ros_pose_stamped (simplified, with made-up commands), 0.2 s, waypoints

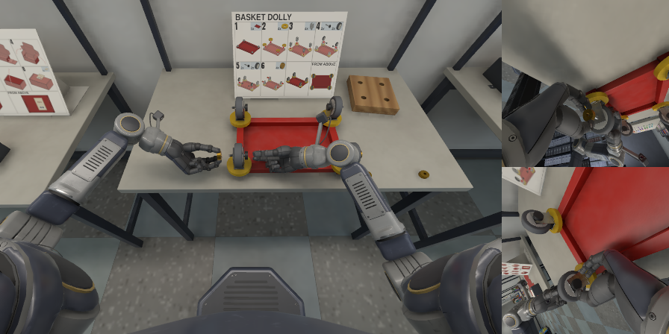R 475 -21 86, -2 100 0, 50 1 -87, 31, tips 15 24 125, 24 69 125, 6 70 125, -10 40 66, -21 39 59. L 472 103 86, 3 -100 0, 17 1 99, 20, tips 15 -28 125, 24 -62 125, 7 -63 125, -10 -43 56, -22 -42 51. Base. Head 0 57. Camera 103 1 598, 54 0 -84, 0 -100 0
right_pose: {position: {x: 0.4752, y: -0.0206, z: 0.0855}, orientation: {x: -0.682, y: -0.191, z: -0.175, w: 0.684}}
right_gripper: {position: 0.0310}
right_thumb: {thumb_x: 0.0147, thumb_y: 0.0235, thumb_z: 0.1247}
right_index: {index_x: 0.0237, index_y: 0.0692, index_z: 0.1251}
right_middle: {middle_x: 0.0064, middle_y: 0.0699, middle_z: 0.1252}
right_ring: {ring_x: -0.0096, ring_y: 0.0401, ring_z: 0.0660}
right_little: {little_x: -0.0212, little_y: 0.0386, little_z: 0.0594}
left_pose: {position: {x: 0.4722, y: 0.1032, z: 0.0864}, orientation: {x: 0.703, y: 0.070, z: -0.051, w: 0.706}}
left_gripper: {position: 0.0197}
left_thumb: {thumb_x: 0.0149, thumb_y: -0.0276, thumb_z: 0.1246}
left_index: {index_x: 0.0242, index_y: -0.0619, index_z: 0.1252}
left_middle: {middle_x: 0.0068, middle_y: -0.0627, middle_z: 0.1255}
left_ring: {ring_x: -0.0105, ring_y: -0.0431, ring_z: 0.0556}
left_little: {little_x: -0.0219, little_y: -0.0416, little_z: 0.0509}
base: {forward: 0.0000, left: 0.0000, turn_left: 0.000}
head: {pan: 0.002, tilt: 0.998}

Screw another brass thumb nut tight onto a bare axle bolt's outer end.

right_pose: {position: {x: 0.4751, y: -0.0152, z: 0.0860}, orientation: {x: -0.683, y: -0.192, z: -0.174, w: 0.683}}
right_gripper: {position: 0.0311}
right_thumb: {thumb_x: 0.0148, thumb_y: 0.0235, thumb_z: 0.1247}
right_index: {index_x: 0.0237, index_y: 0.0693, index_z: 0.1251}
right_ring: {ring_x: -0.0097, ring_y: 0.0401, ring_z: 0.0658}
right_little: {little_x: -0.0210, little_y: 0.0387, little_z: 0.0589}
left_pose: {position: {x: 0.4719, y: 0.0965, z: 0.0858}, orientation: {x: 0.703, y: 0.064, z: -0.058, w: 0.706}}
left_gripper: {position: 0.0048}
left_thumb: {thumb_x: 0.0160, thumb_y: -0.0410, thumb_z: 0.1208}
left_index: {index_x: 0.0232, index_y: -0.0566, index_z: 0.1230}
left_middle: {middle_x: 0.0063, middle_y: -0.0547, middle_z: 0.1225}
left_ring: {ring_x: -0.0107, ring_y: -0.0435, ring_z: 0.0552}
left_little: {little_x: -0.0213, little_y: -0.0409, little_z: 0.0511}
